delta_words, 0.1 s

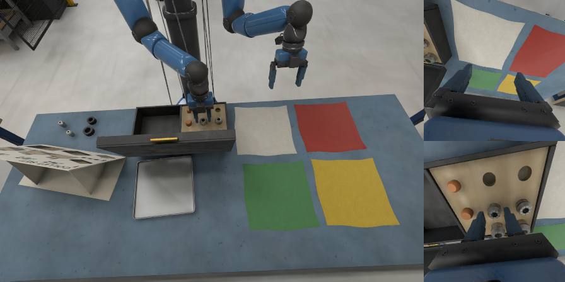R -64 678 459, 2 99 -14, 100 0 8, 42. L 259 564 535, 3 94 -34, 100 0 8, 94. Base. Camera 788, -3 89 46, 100 4 0

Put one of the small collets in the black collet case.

R left 13 up 27 away 1 tipaway 0 L right 0 B500500500
